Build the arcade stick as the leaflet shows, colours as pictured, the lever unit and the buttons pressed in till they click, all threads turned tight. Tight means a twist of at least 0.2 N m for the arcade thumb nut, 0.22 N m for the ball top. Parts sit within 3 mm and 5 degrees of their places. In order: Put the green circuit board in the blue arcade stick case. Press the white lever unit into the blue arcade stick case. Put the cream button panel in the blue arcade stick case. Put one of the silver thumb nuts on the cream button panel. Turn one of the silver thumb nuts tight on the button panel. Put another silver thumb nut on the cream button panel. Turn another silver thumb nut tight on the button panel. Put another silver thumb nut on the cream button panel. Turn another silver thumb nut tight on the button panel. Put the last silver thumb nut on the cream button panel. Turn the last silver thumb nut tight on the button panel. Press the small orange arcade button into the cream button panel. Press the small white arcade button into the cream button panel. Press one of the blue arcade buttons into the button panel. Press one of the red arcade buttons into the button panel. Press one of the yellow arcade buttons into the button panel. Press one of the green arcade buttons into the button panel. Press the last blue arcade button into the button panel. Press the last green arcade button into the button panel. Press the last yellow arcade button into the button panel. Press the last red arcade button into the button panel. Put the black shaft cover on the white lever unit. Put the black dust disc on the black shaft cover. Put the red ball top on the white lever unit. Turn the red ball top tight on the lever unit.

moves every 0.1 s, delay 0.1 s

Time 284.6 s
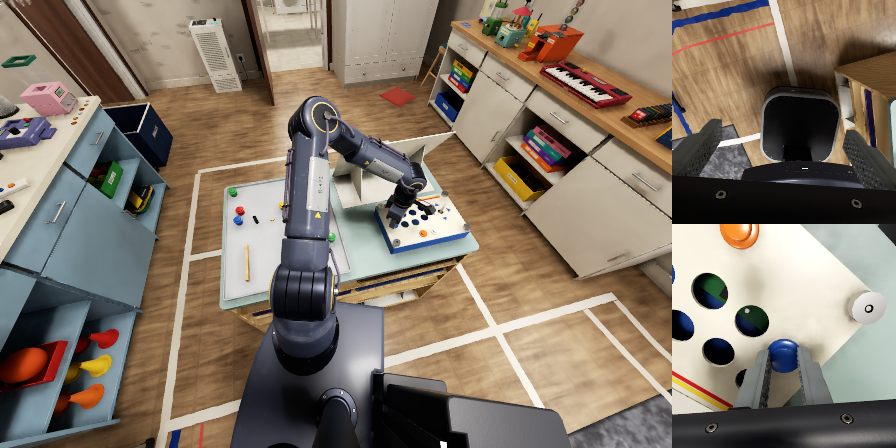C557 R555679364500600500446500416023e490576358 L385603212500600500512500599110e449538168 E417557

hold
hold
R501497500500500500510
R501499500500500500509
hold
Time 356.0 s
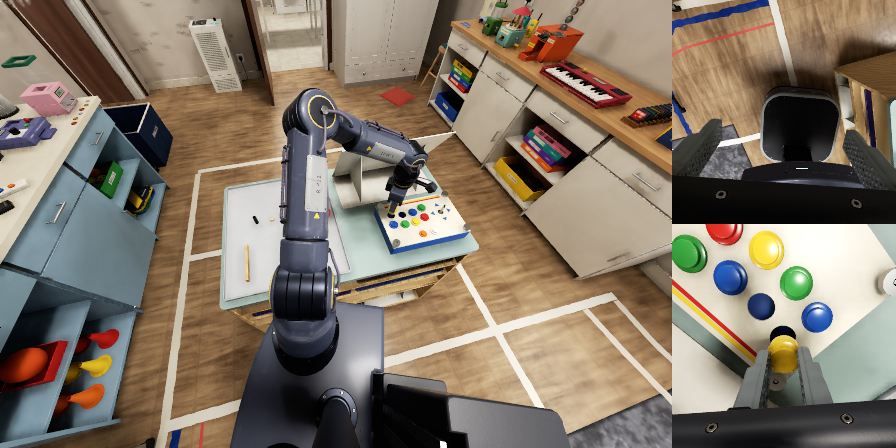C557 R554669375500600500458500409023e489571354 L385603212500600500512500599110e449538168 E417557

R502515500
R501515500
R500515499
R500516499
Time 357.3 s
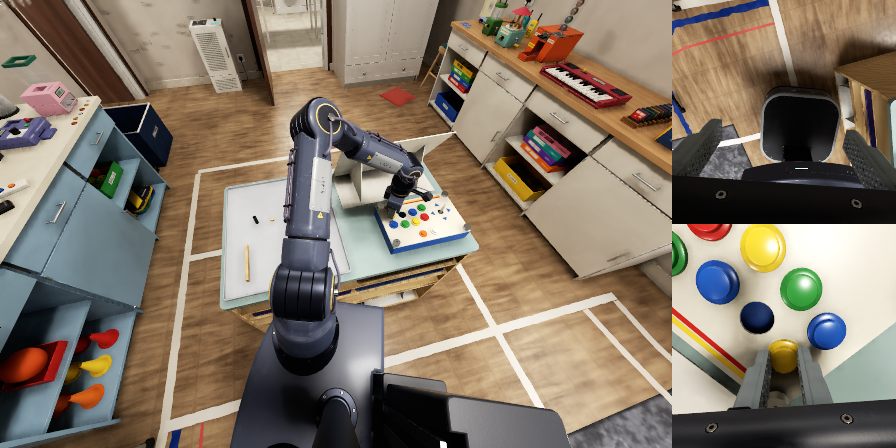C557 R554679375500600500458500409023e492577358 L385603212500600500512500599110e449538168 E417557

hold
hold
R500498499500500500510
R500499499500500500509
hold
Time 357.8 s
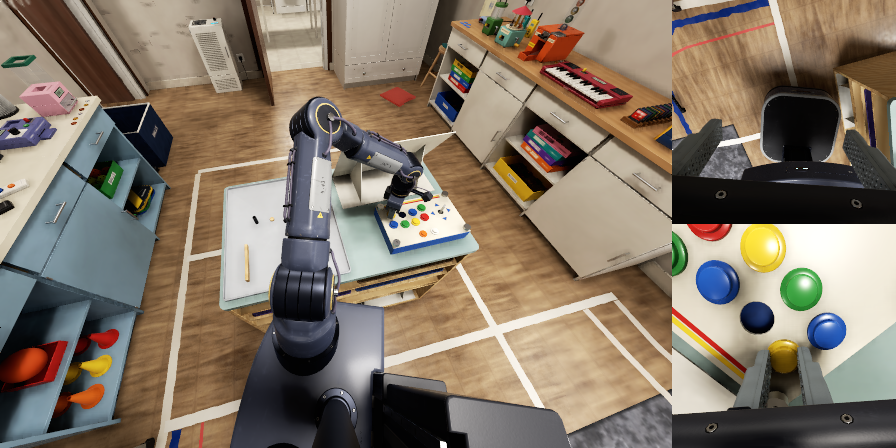C557 R554679375500600501458501409023e491577357 L385603212500600500512500599110e449538168 E417557

hold
hold
hold
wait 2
R501493499
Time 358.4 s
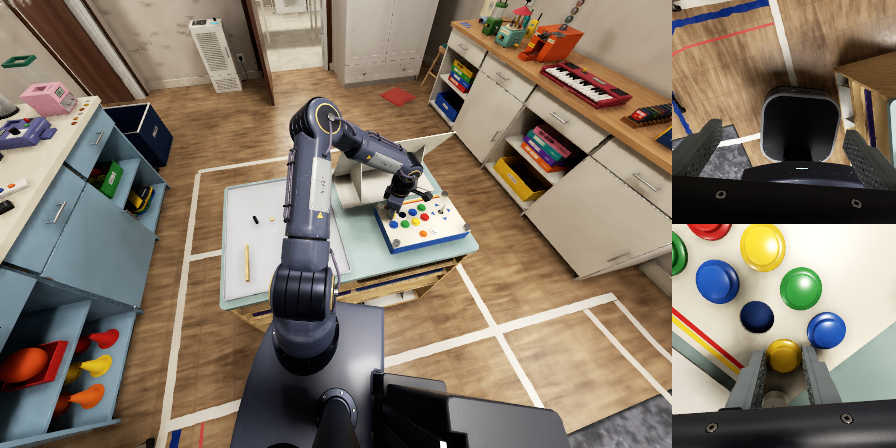C557 R554679375500600500458500409032e491577358 L385603212500600500512500599110e449538168 E417557

R500487499500500500510e495496498
R494481497
R485480493
R473485488
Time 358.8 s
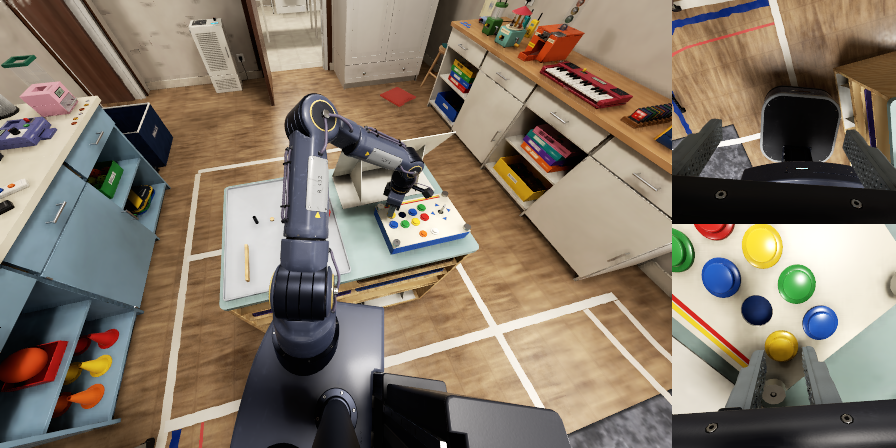C557 R553673374500600500458500409032e489575356 L385603212500600500512500599110e449538168 E417557

R462494484
R453499481
R451500480
R449500484
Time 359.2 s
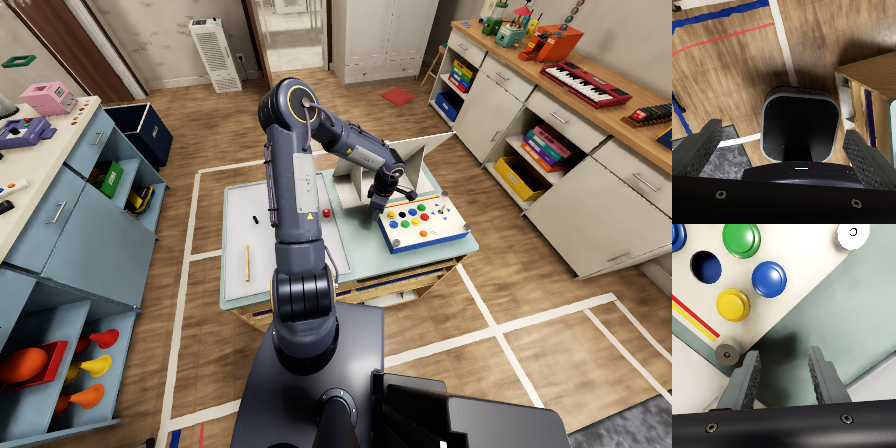C557 R536671368500600501458501409042e480564349 L385603212500600500512500599110e449538168 E417557

R448501491
R448502503
R450503514
R455504524
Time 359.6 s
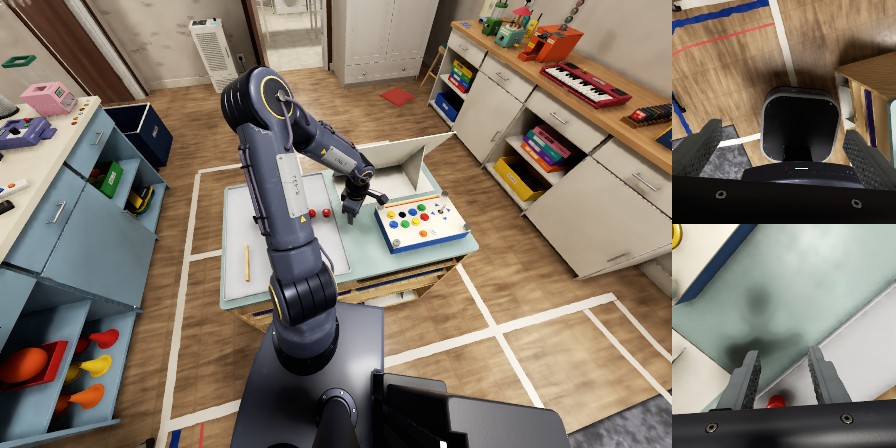C557 R515672367501600500458501409042e471556340 L385603212500600500512500599110e449538168 E417557

R460504531
R463504533
R467504531
R477503522
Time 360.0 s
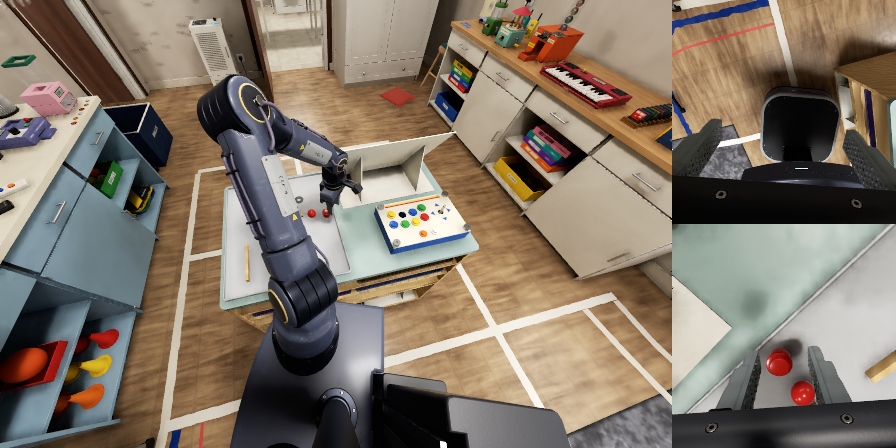C557 R498674379501600500458500409042e461559339 L385603212500600500512500599110e449538168 E417557

R486501514e489509504
R494500506
hold
hold
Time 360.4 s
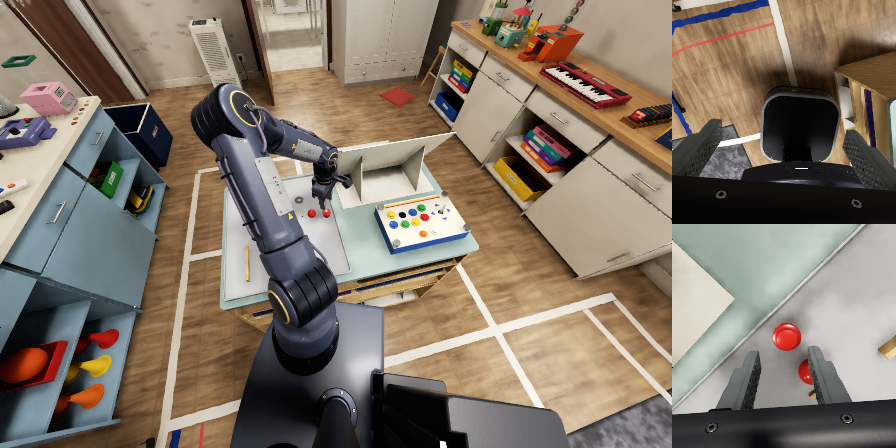C557 R493675384501600500458500409042e455563341 L385603212500600500512500599110e449538168 E417557

hold
hold
hold
R502498499
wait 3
R501505499
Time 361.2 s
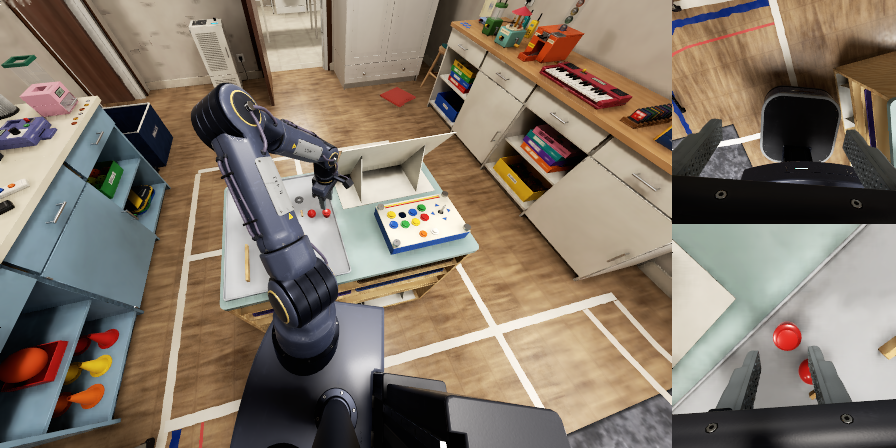C557 R493675384500600500458500409042e456563341 L385603212500600500512500599110e449538168 E417557

R500512498
R500520497
R500524497
R501521497
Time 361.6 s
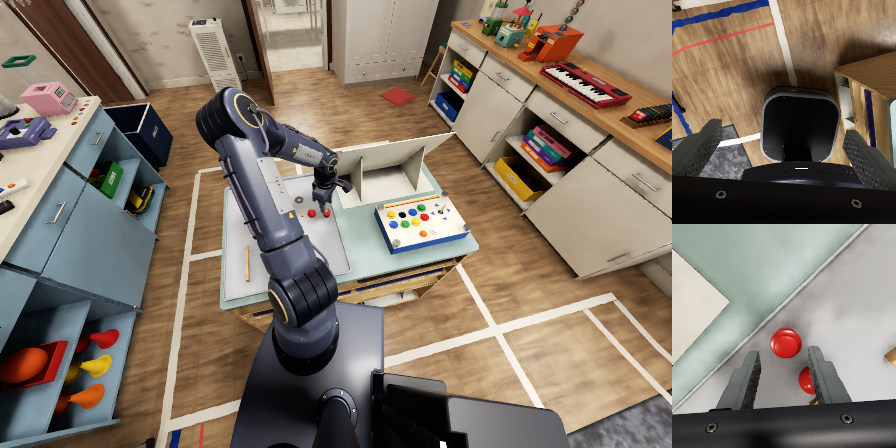C557 R493681384500600500458500409042e455565343 L385603212500600500512500599110e449538168 E417557

R501515498500500501460
R501508499500500501460
R501503500500500500460
R500500500500500500461
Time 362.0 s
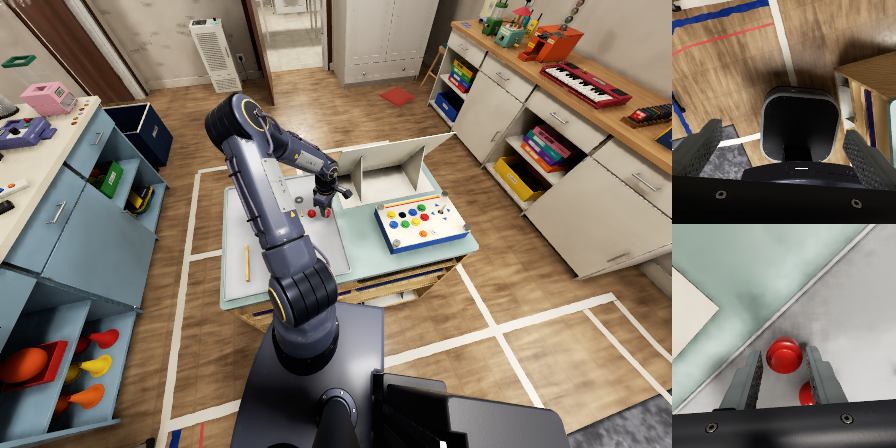C557 R493687384500600500458500409031e456570347 L385603212500600500512500599110e449538168 E417557

hold
hold
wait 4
R501494499
R502487497
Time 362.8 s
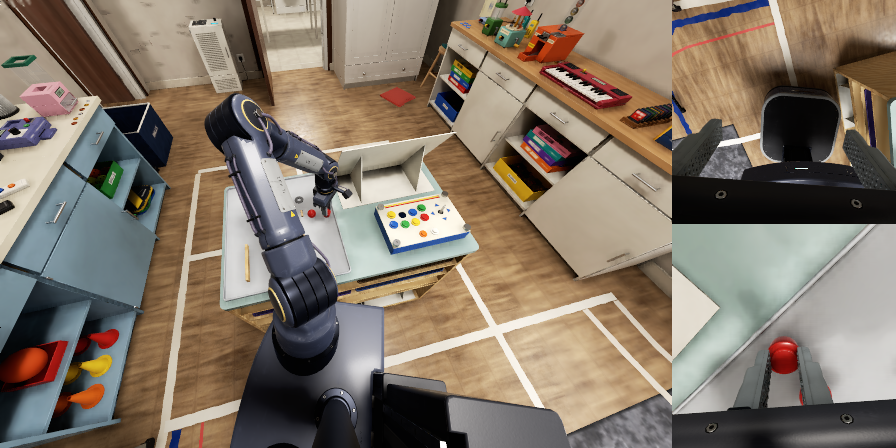C557 R493687384500600500458500409023e456570347 L385603212500600500512500599110e449538168 E417557

R509478493
R517473487
R528474480
R537477477
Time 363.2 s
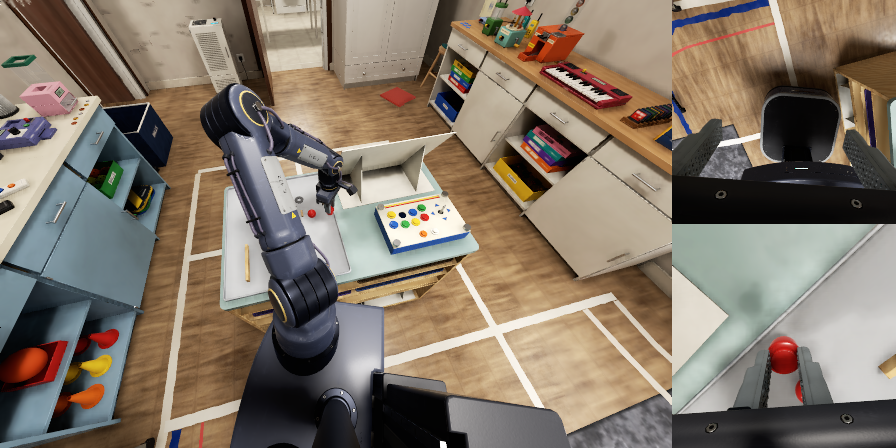C557 R497678380500600500458500409023e458564343 L385603212500600500512500599110e449538168 E417557

R545480478
R549482483
R552485489
R553488495
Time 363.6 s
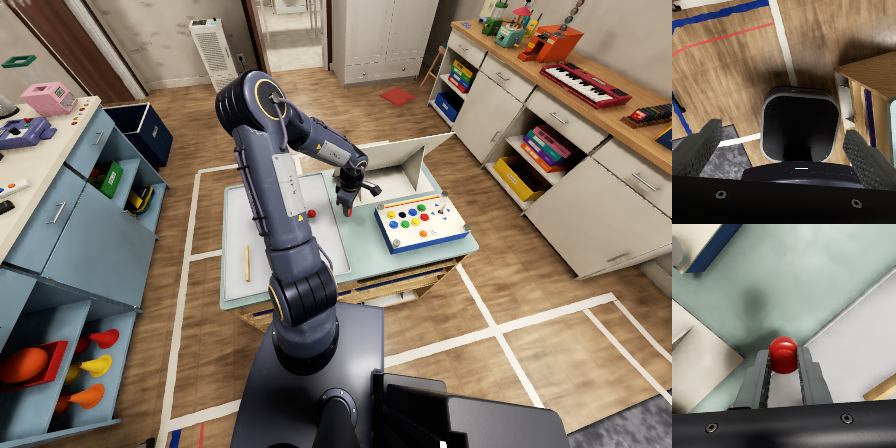C557 R516670373500600500458500409023e468557341 L385603212500600500512500599110e449538168 E417557

R552491500
R553492502
R555492504501500499500
R553492504e526520518
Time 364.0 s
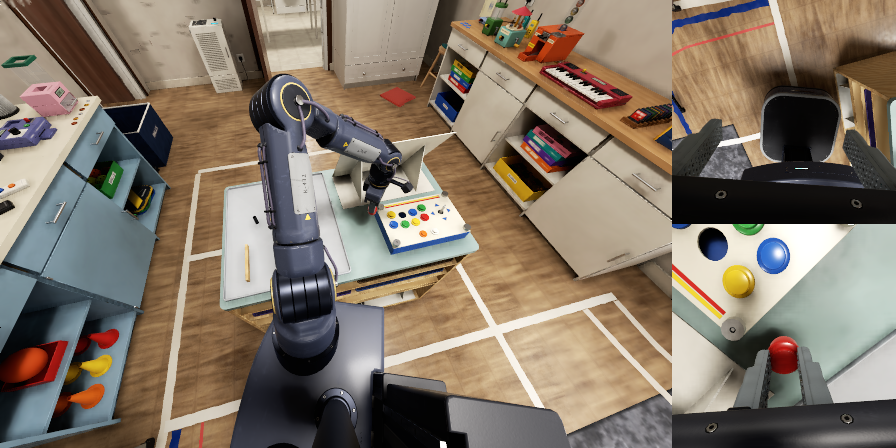C557 R538666373499600499458499409023e478562347 L385603212500600500512500599110e449538168 E417557

R552492504
R550494503
R542500502
R530507502
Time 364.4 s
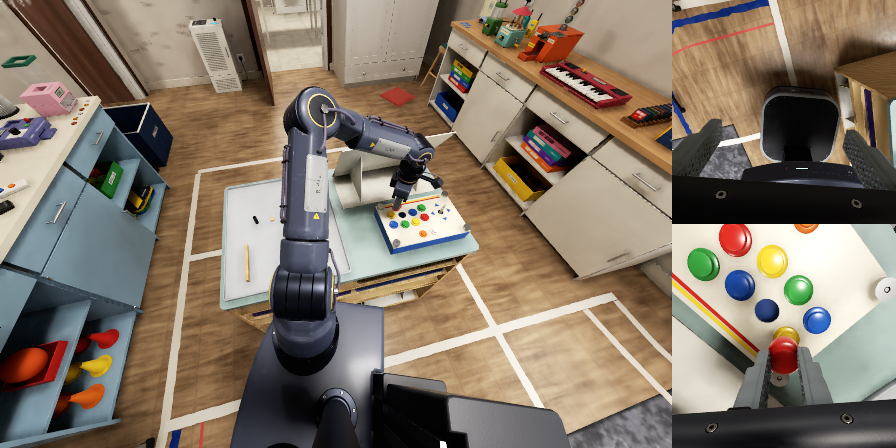C557 R558664374500600500458500409023e490570353 L385603212500600500512500599110e449538168 E417557

R518511501
R508512500
R502508499
R500503499
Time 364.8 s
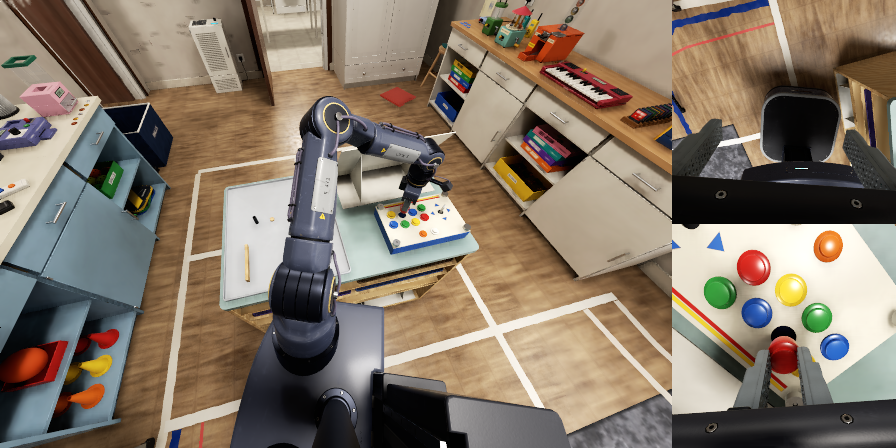C557 R565668375500600500458500409023e496576356 L385603212500600500512500599110e449538168 E417557

hold
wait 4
R499499500
hold
hold
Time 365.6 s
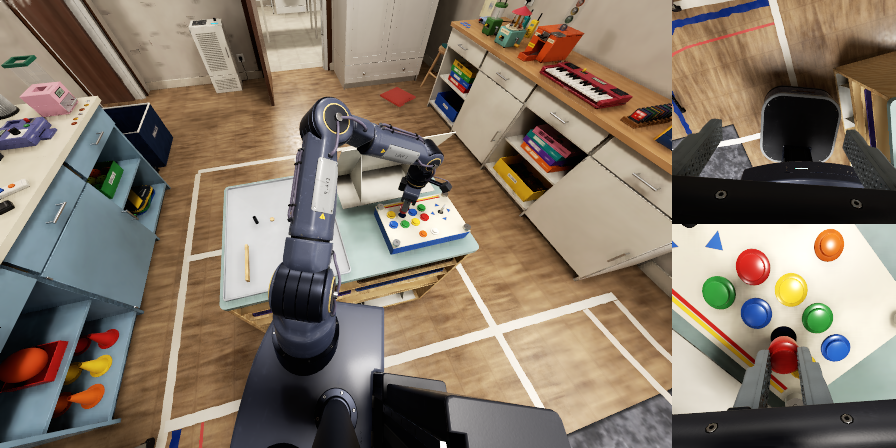C557 R565669375500600500458500409023e496576357 L385603212500600500512500599110e449538168 E417557

hold
R501505499
R502511499
R502515499
R501515499500500500500
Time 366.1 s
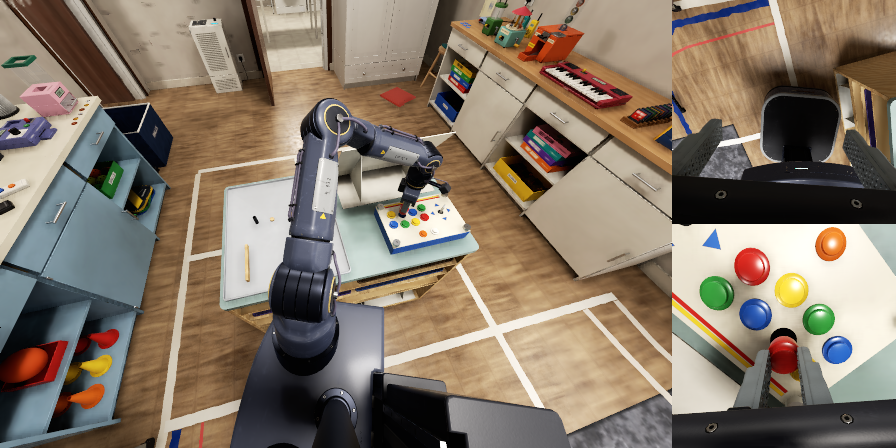C557 R565671375500600500458500409023e497578357 L385603212500600500512500599110e449538168 E417557

R500516498
R500516499
R500514499
R500512499
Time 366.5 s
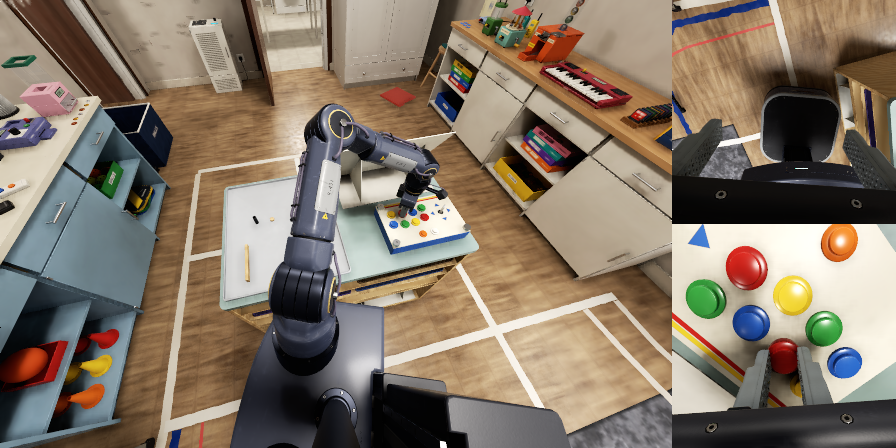C557 R565678375500600500458500409023e499581359 L385603212500600500512500599110e449538168 E417557

R500508499
hold
R500505499
R500503499
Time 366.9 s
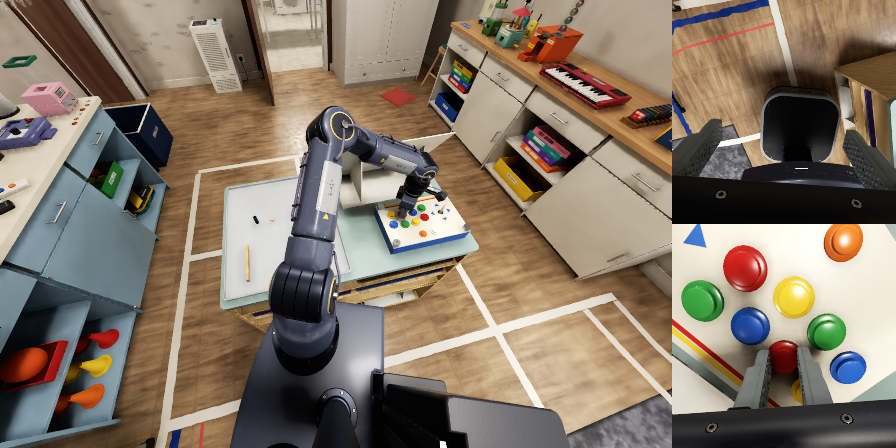C557 R565679376500600500458500409023e499582360 L385603212500600500512500599110e449538168 E417557

R500500499
R500497499
R500496499
hold
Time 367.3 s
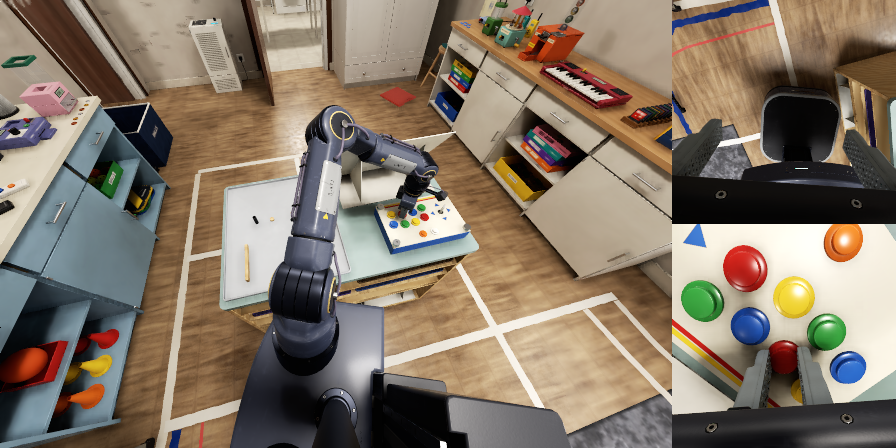C557 R565679375500600500458500409023e499582359 L385603212500600500512500599110e449538168 E417557

hold
R500497499500500500510
R500498499500500500509
hold
hold
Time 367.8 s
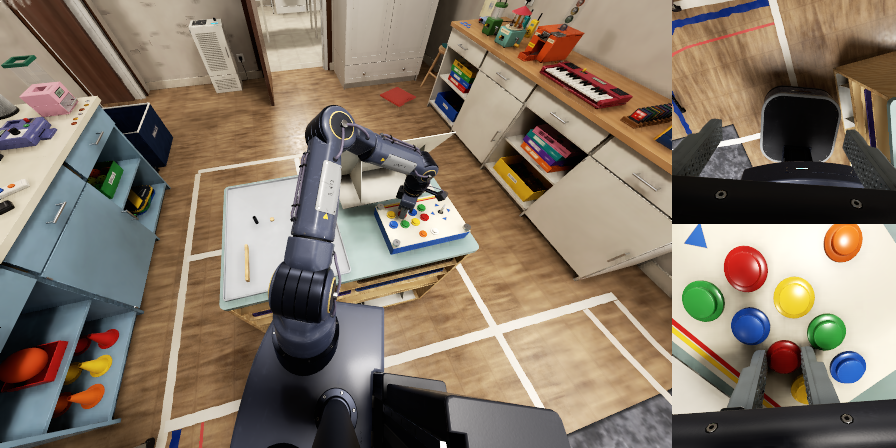C557 R565679375500600500458500409033e499582359 L385603212500600500512500599110e449538168 E417557

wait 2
R500500499
hold
R500500499
hold
R500499499
R500493499
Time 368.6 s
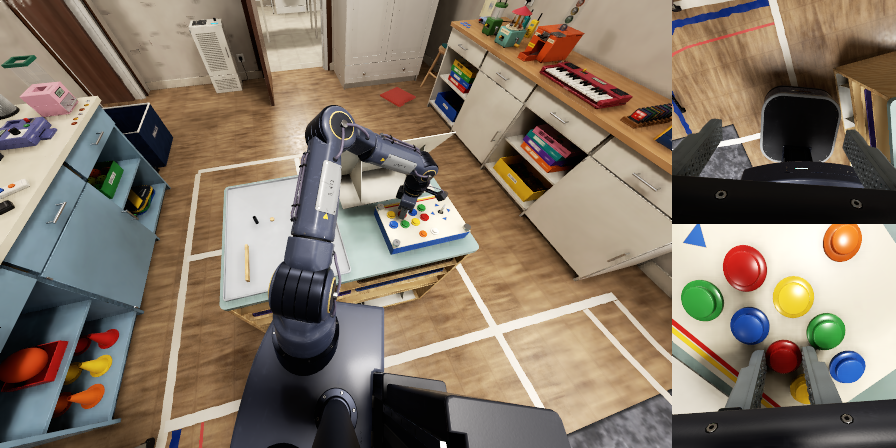C557 R565679375500600500458500409032e499582359 L385603212500600500512500599110e449538168 E417557

R499486499
R493481499
R484481499
R469486500e474482493
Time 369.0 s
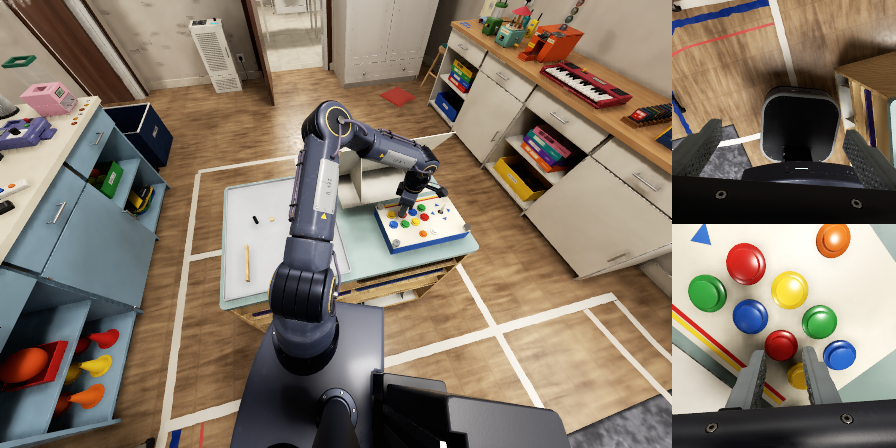C557 R563673375500600500458500409032e497579358 L385603212500600500512500599110e449538168 E417557

R457494500e467482492
R448499500
R446500499
R445500498
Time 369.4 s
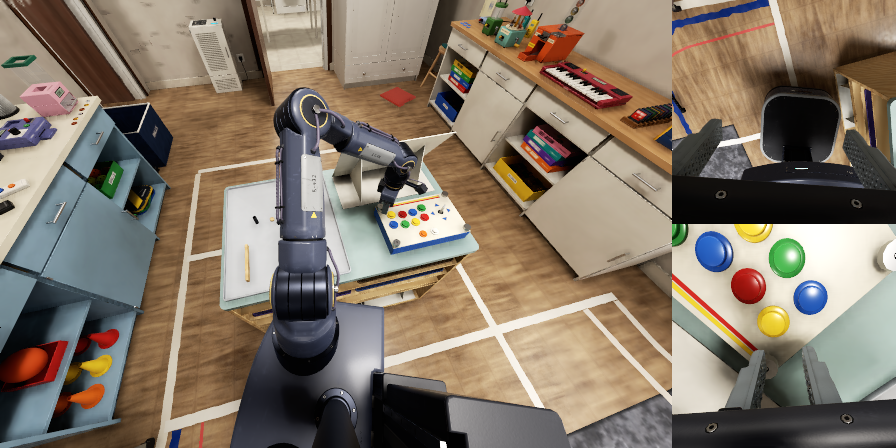C557 R545671375500600500458500409032e485571354 L385603212500600500512500599110e449538168 E417557

R446500499
R446500499
R445500499
R444500499
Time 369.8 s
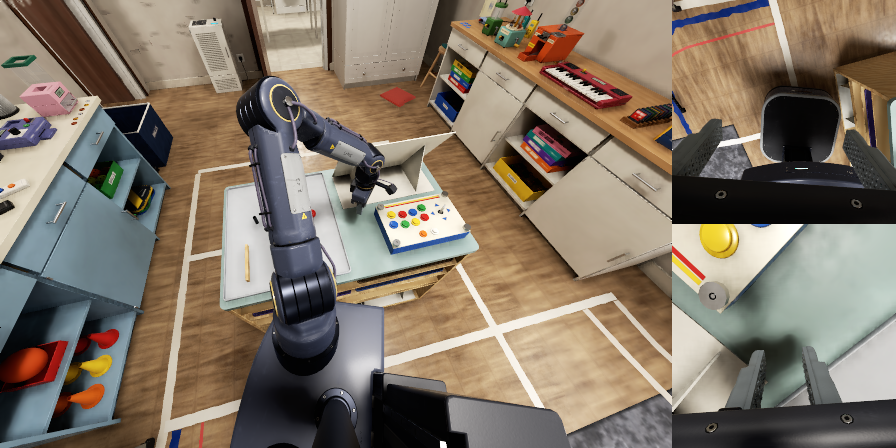C557 R522672375500600500458500409032e472562346 L385603212500600500512500599110e449538168 E417557

R444500499
R446500499e473492480
R446500499
R445500499
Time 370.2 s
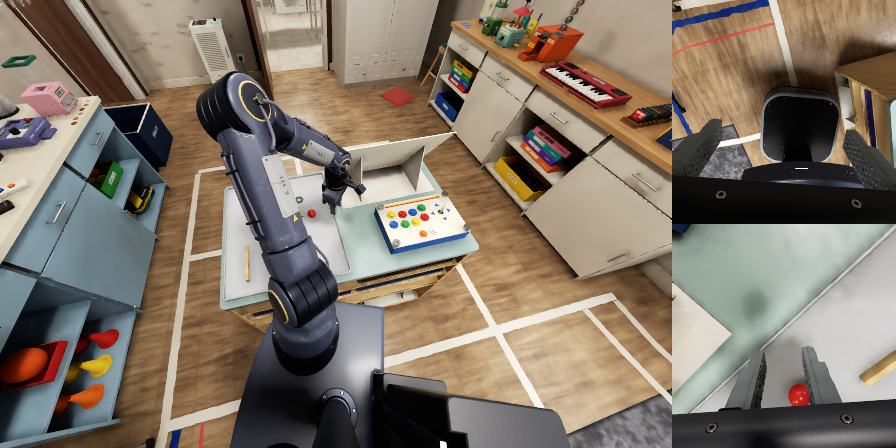C557 R499672375501600500458500409032e461557338 L385603212500600500512500599110e449538168 E417557

R445500499
R446500499
R445500499
R445500499
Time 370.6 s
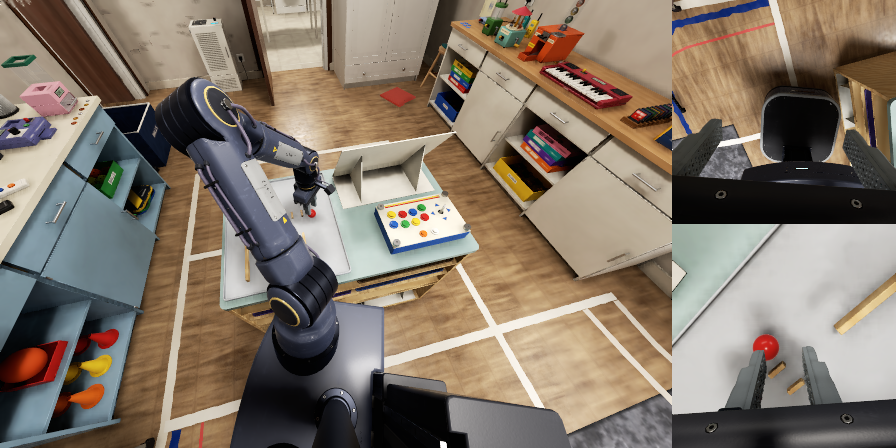C557 R476672375501600500458500409032e451556330 L385603212500600500512500599110e449538168 E417557

R446500499
R445500499
R446500499
R446500499
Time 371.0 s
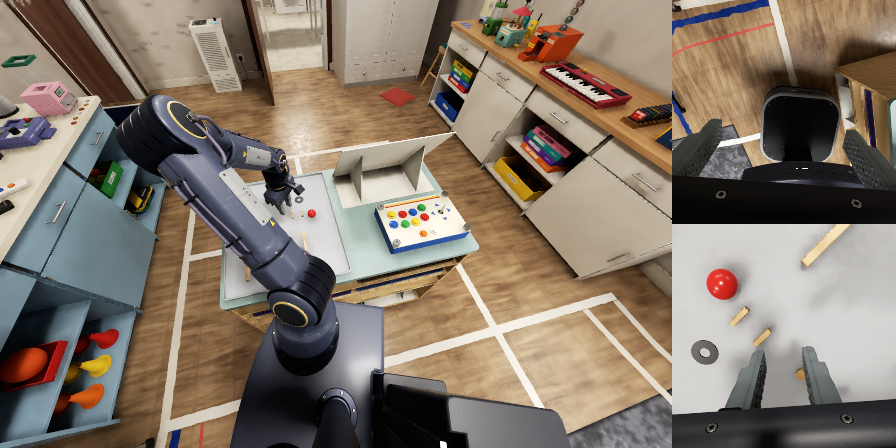C557 R453672375501600500458500409032e440558322 L385603212500600500512500599110e449538168 E417557

R446500499
R448500499e476514485
R455500499e479514487
R468499500
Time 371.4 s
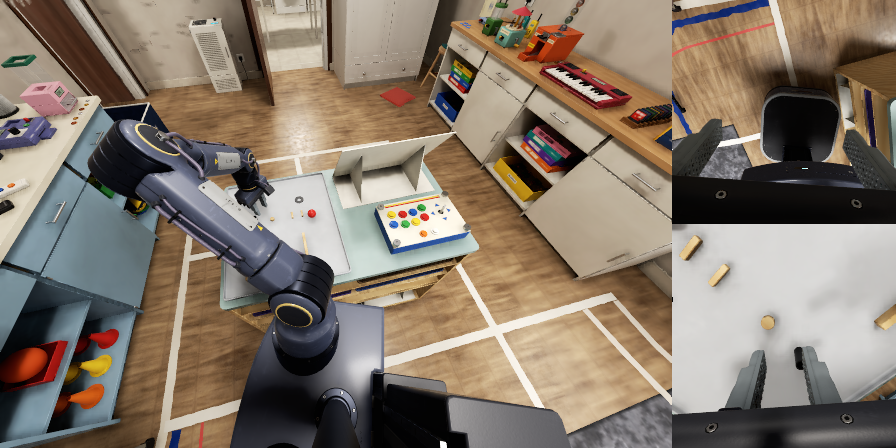C557 R431673375501600500458500409032e429563315 L385603212500600500512500599110e450538168 E417557

R479499500
R491499499
hold
hold
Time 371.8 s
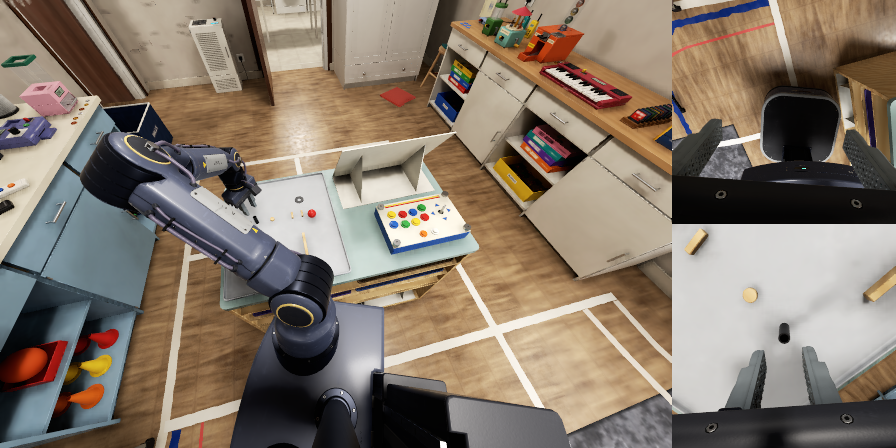C557 R423673375501600500458500409032e425566313 L385603212500600500512500599110e450538168 E417557

R501499500
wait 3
R502499500
hold
hold
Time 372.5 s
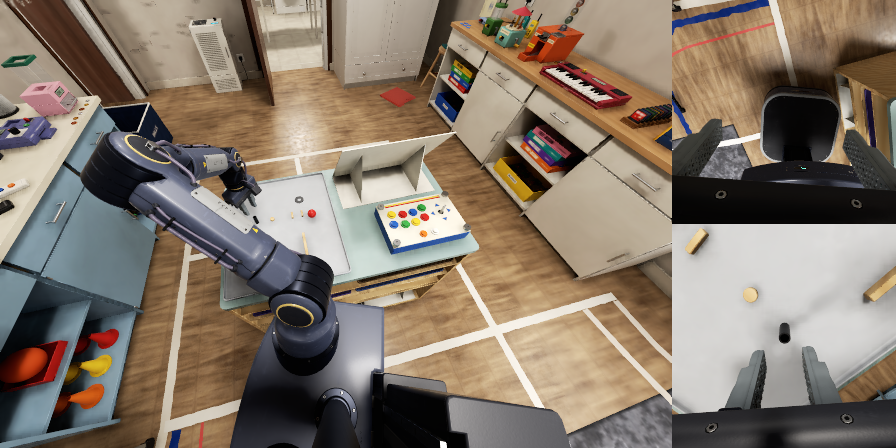C557 R423673375500600500458500409032e425566313 L385603212500600500512500599110e450538168 E417557

hold
R501503499
R501508498
R502516498
R502521498
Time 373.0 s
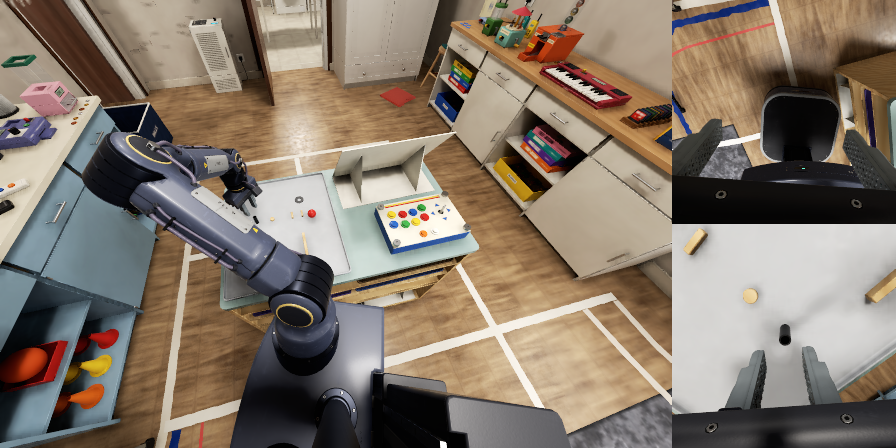C557 R423674375500600500458500409032e425567314 L385603212500600500512500599110e450538168 E417557

R502524499
R501523499
R501517499
R501512499500500501468
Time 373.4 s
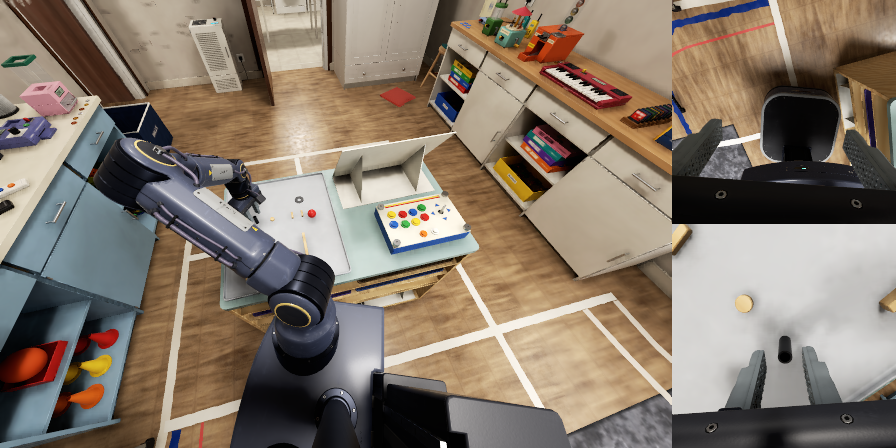C557 R424684375500600500458500409032e423572317 L385603212500600500512500599110e450538168 E417557

R500505499
R501502499
R500500500
hold
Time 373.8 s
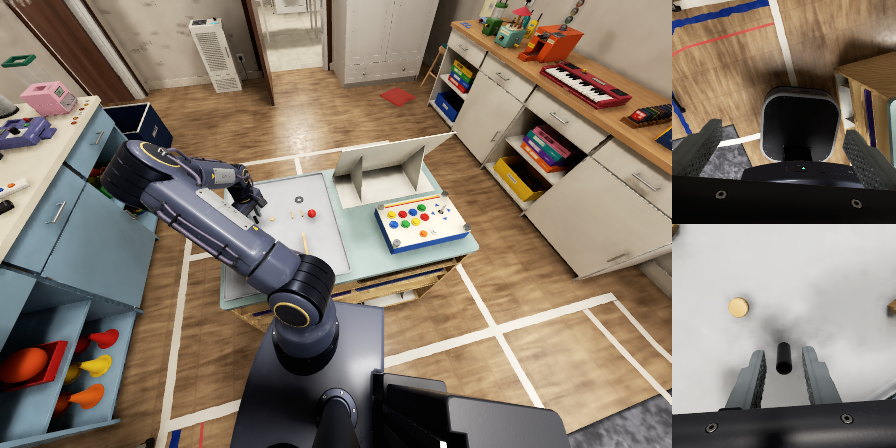C557 R424687375500600500458500409029e422574319 L385603212500600500512500599110e450538168 E417557

hold
hold
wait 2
R501492499
R502484499
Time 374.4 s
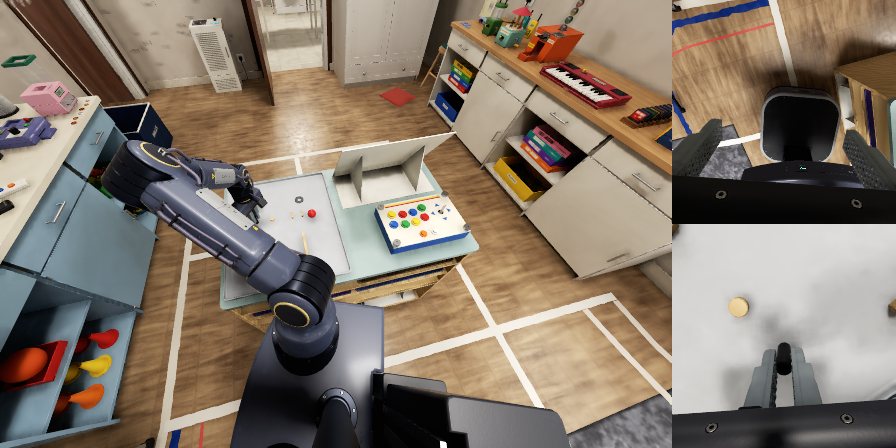C557 R424687375500600500458500409012e422574319 L385603212500600500512500599110e450538168 E417557

R504474499
R509469498
R523474497
R537483496
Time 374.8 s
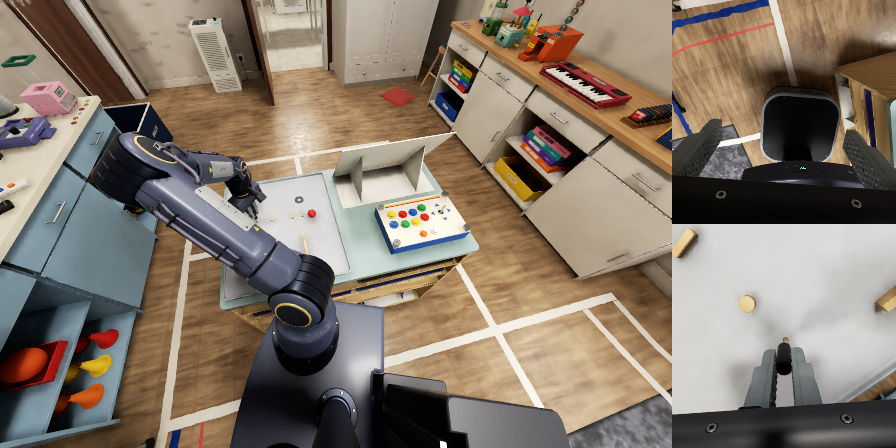C557 R425678375499600500458500409012e426568316 L385603212500600500512500599110e450538168 E417557

R548490495500500499500
R555492494e521484507
R557493493e523485509
R557493493
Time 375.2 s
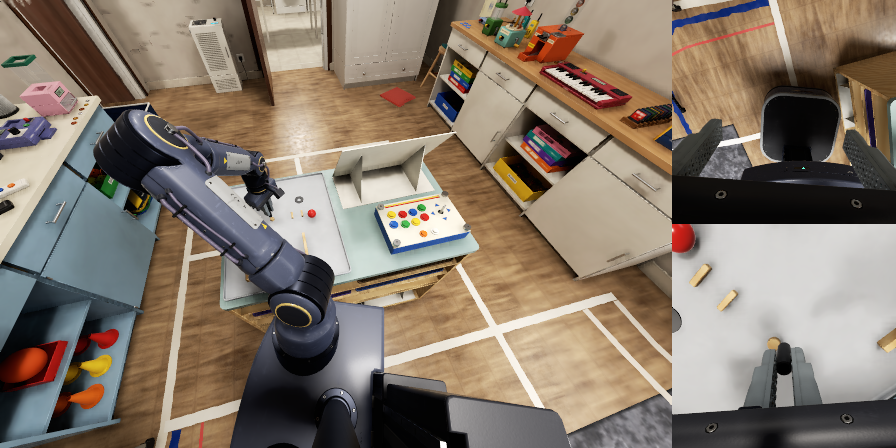C557 R443673373500600500458500409012e434560317 L385603212500600500512500599110e450538168 E417557

R557493494
R559493494
R558493494
R558493493
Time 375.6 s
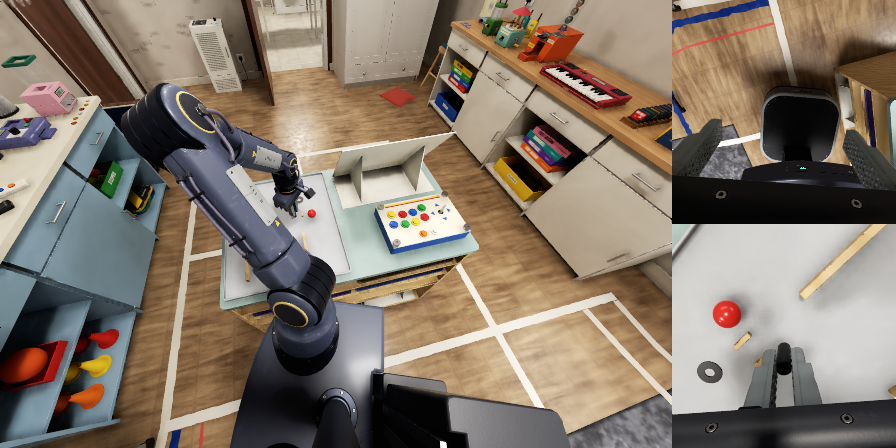C557 R467670370500600500458500409012e446553322 L385603212500600500512500599110e449538168 E417557

R557493494
R557493495
R557494496
R557494497
